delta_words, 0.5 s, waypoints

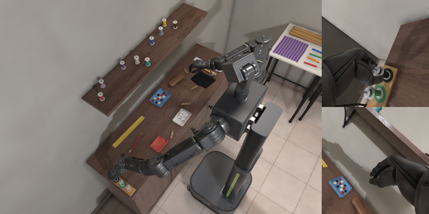R 115 1323 1156, -47 87 15, -83 -50 26, 4, tips 12 31 105, 20 47 105, 5 48 105, -9 34 56, -18 33 50. L -405 1609 560, -3 100 1, 95 3 31, 17, tips 13 -19 104, 12 -60 105, 5 -36 62, -9 -33 56, -18 -33 50. Base. Camera 1903, -6 83 55, 100 7 0

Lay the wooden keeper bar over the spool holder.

R right 0 open 1t500500499i501500501m500500500r500500500l500500500 L up 62 open 1t500500500i500500500m500500500l500501501 B500500500
